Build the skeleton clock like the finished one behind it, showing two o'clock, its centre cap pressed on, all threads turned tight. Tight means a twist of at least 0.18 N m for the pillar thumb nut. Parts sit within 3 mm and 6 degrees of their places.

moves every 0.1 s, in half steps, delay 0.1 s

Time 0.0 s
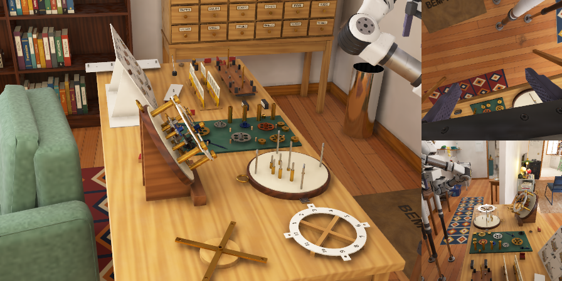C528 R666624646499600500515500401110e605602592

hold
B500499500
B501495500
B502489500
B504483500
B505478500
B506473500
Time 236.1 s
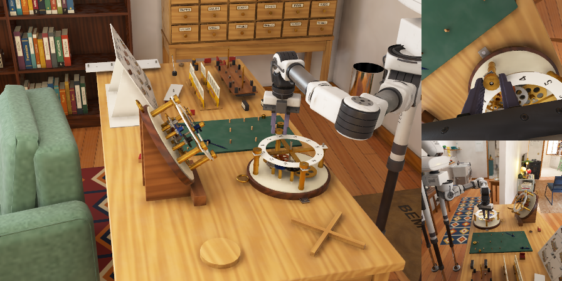C528 R561689611499600499597500474026e594635528

R502500504500616497500
R503500506500616497500e493522504
R503500506500616497500
R504500504500614497500
R503500503500614497500
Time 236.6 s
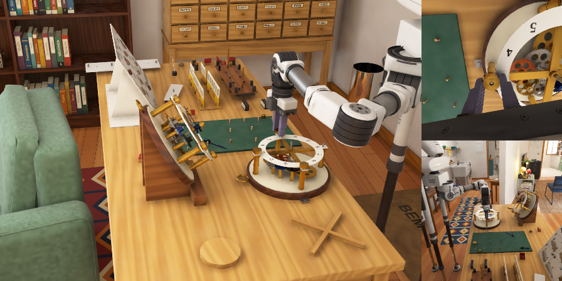C528 R561689611499600499519499402026e593640529

R503500503500616497500
R503500503500616497500
R503500503499616499500
R504500501499608499510
R504498501499570499507
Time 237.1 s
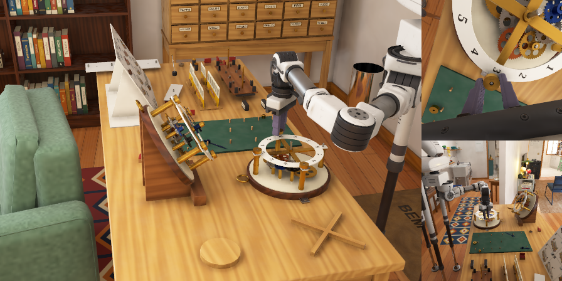C528 R561689612499600499433499425026e593643529

hold
R501498501500504500500
R500500500500492500500
R500502500500456500500
R500500500500416500500
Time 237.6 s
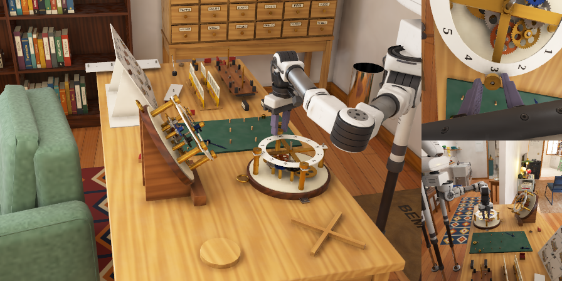C528 R561689612500600499422499437033e592643529

R500500500500394500500e500492500
R500500500500388500500
R500502500501388501500
R500502500501388501500
R500500500500388500500
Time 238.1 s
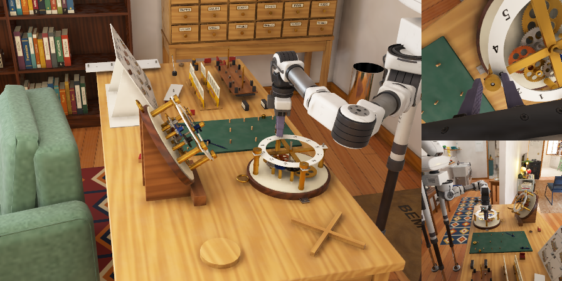C528 R561689612499600499505499400033e593641529

R500498500500390500500e501490499
R500498500500390500500
R500500500500388500500
R500500500500388500500
R500500500499388501500
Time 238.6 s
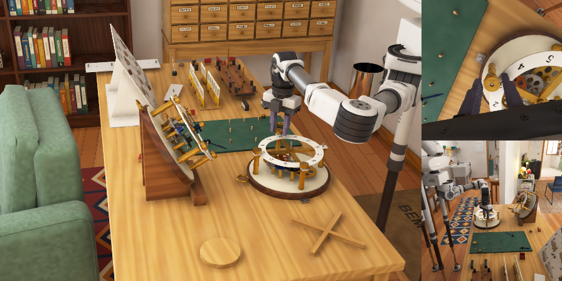C528 R561689612500600499586499449033e593637529

R500500500499390501500
R500500500501390501500e504490498
R500500500501388501500
R500500500501388501500
R500500500500388500500
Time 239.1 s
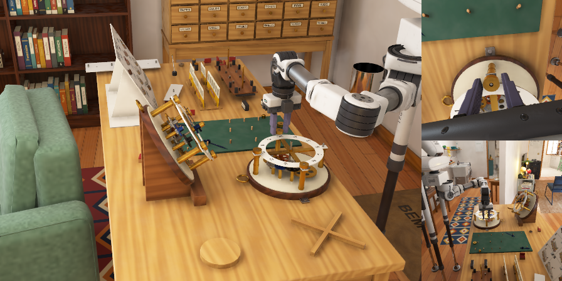C528 R561689612500600499590501544033e594633529

R500500500500388500500
R500500500500388500500e503484500
R500500500499390501500
R500500500499390501500
R500500500500388500500
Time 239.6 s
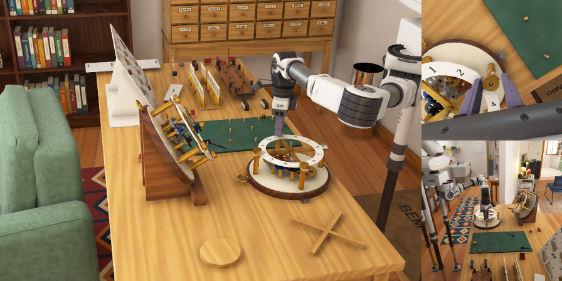C528 R561689612500600499513501599033e595628529

R500498500501388501500
R499500499501388501500e506478503
R500500500500390500500
R500500500500396500500
R500500500499432501500
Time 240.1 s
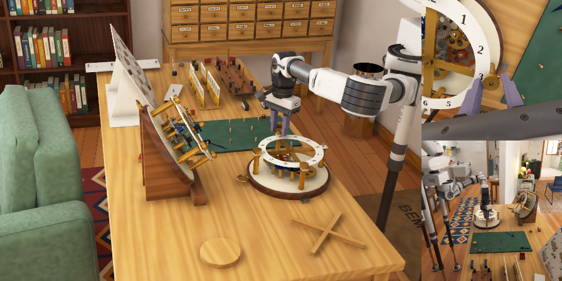C528 R561689612500600499419501558033e596619530

hold
R500500500500496500500
R500500500500500500467
hold
hold
hold
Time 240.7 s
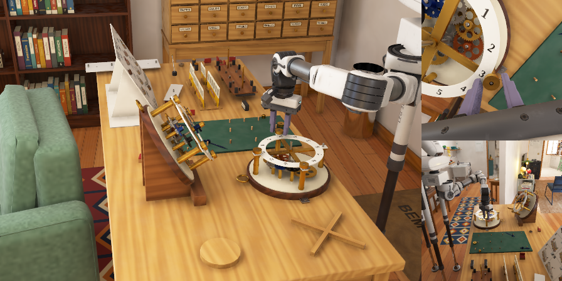C528 R561689612500600499412500548033e596618531

hold
hold
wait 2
R500500500500546500500e497518497
R500500500501594499500
R500500500501616499500
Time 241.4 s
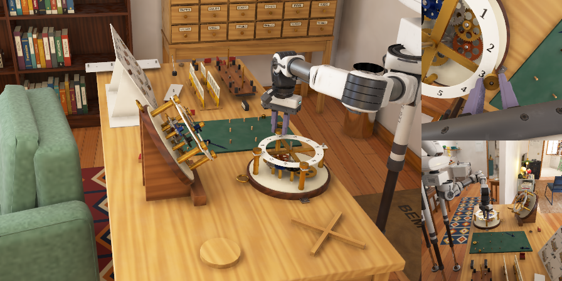C528 R561689612499600499418500557024e596619530

R499498501500616500500
R499498501500618500500
R499498501499618499500
R499498501499618499500e492530500
R499498501499618499500
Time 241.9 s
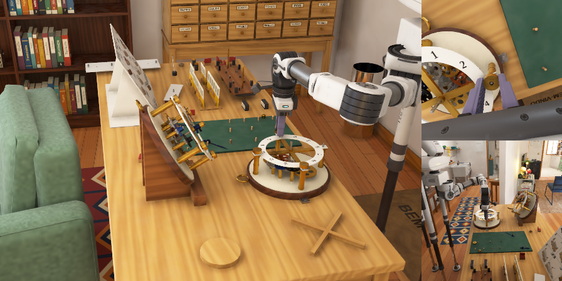C528 R561689612499600499507501600024e595626529

R497498503501618499500
R499498504501616499500
R499498504501616499500
R499498504501618499500
R499498504501618499500
